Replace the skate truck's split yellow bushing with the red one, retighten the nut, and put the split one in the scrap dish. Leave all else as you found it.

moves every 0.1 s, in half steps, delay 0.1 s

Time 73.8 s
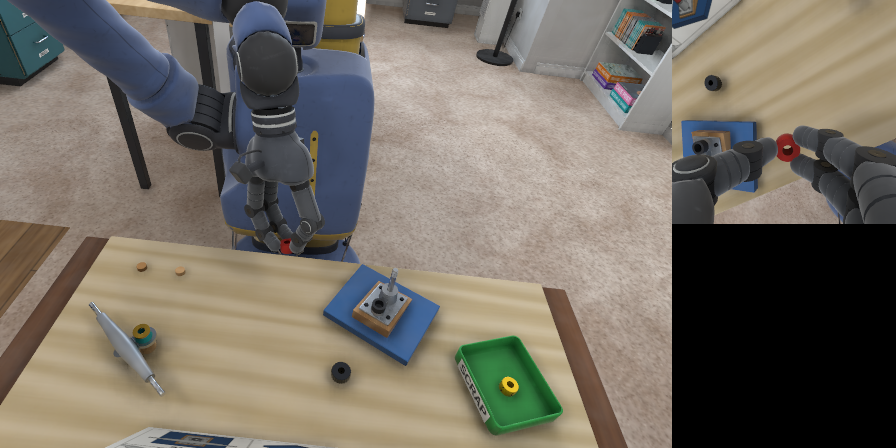C544 R491618366513596475423526558013t500482675i515518678m485517678e372522421

R619482473518490507500
R609486475524492512500e636498443
R602488477524496515500
R598492481522496514500
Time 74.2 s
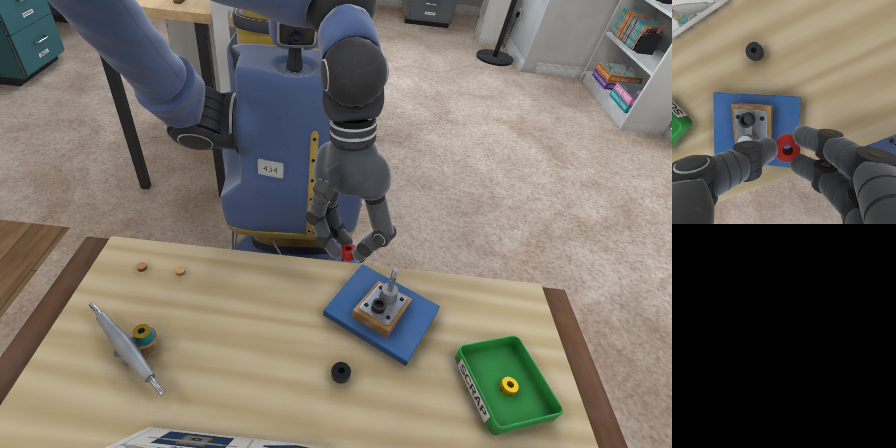C544 R515615360507599489418512556013t500482675i515518678m485517678e400519411

R584498485516498512500
R563508488509498508500
R539510491
R518504497
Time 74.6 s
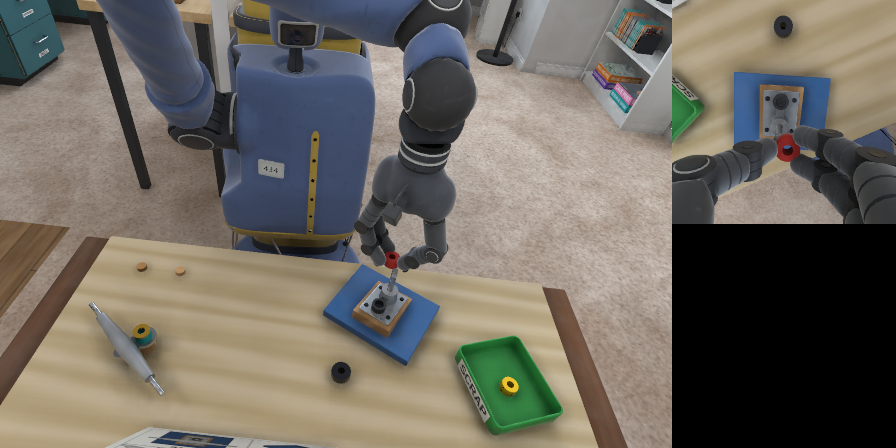C544 R531615357500600500416500555013t500482675i515518677m485517678e427519407

R506500500500500500500
hold
hold
hold
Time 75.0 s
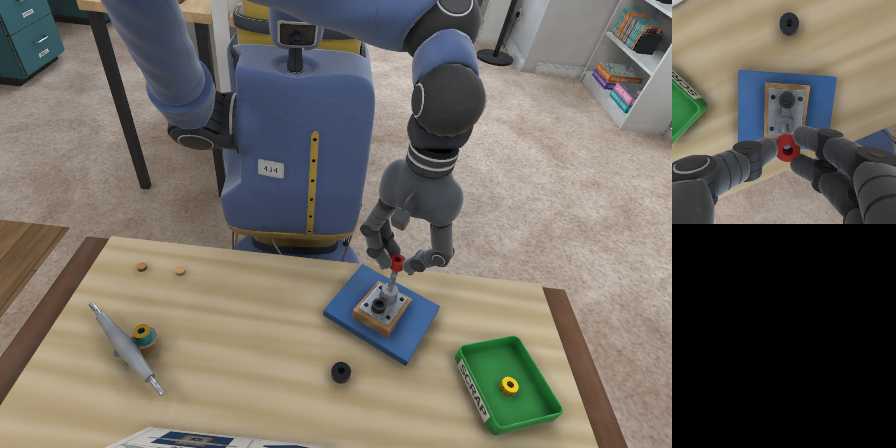C544 R532616357499600500416499555013t500482675i515518678m485517678e430519406

hold
R503502500
R503506497
R503508497
R500508500
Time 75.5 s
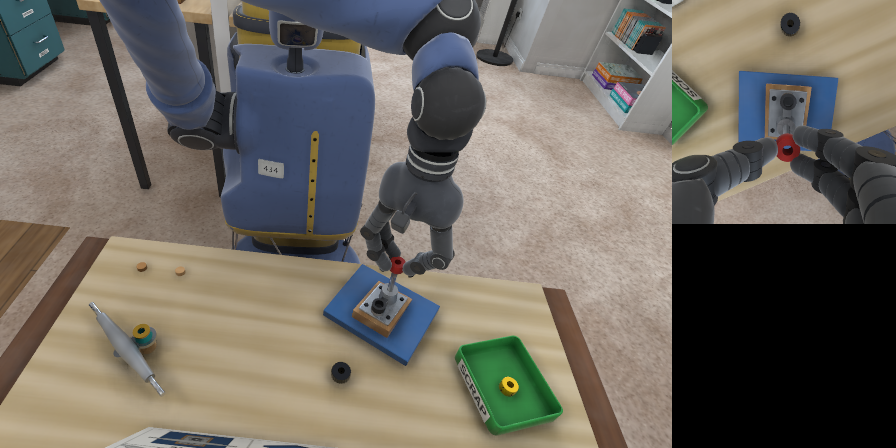C544 R532617356499600500416499555013t500482675i515518677m485517678e430520405

R500510503
R502510504
R503508503
hold
